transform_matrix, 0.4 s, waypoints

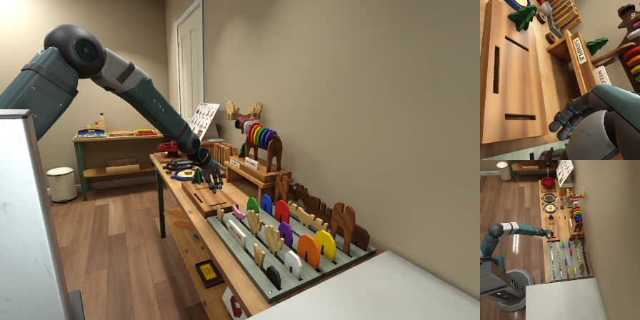R 216 -595 915, -20 -20 -96, 55 -84 6, 24, tips 15 27 124, 24 66 125, 7 66 126. Base. Camera -484 -140 1254, 75 -61 -26, -63 -78 3
matrix: 0.814 0.546 -0.196 0.216 0.513 -0.836 -0.196 -0.595 -0.271 0.059 -0.961 0.915; gripper: 0.024; thumb: 0.015 0.027 0.124; index: 0.024 0.066 0.125; middle: 0.007 0.066 0.126
base: 0.000 0.000 0.000

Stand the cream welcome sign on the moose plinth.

matrix: 0.989 0.120 -0.091 0.070 0.119 -0.993 -0.016 -0.558 -0.092 0.005 -0.996 0.901; index: 0.024 0.067 0.125
